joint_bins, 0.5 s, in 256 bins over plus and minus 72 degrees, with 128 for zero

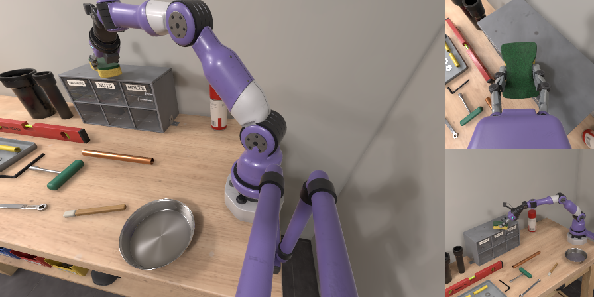R joints 18 36 60 16 33 2, 511 -236 247, 63 -45 -63, -58 -81 0, 44. Camera 17 316 418, 15 -76 -63, -98 -20 0

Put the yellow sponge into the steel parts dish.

123 105 149 128 138 128 132
